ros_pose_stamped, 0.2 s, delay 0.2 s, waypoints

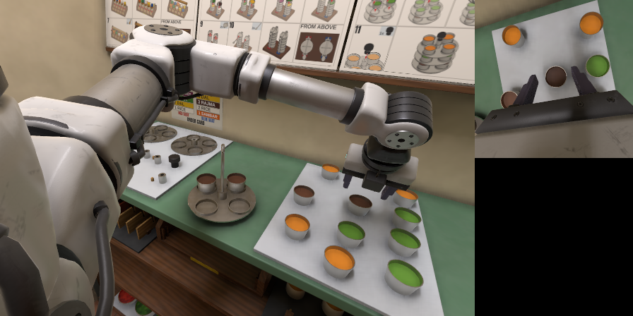R 781 -179 78, 53 -1 -85, -2 -100 1, 66. Camera 274 -114 364, 78 40 -48, 48 -88 5
pose: {position: {x: 0.7813, y: -0.1790, z: 0.0781}, orientation: {x: 0.961, y: -0.007, z: 0.276, w: 0.005}}
gripper: {position: 0.0663}

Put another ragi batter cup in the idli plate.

pose: {position: {x: 0.7830, y: -0.1803, z: 0.0744}, orientation: {x: 0.961, y: -0.002, z: 0.275, w: 0.004}}
